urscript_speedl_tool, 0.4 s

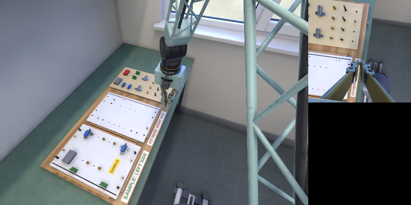R 69 637 517, 0 100 1, 93 1 -38, 6. Camera 750, 0 78 63, 100 0 0

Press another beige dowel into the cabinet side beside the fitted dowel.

speedl(in_tool([-0.146, -0.110, 0.014, 0.00, 0.00, 0.00]), a=5)
rq_move(255)
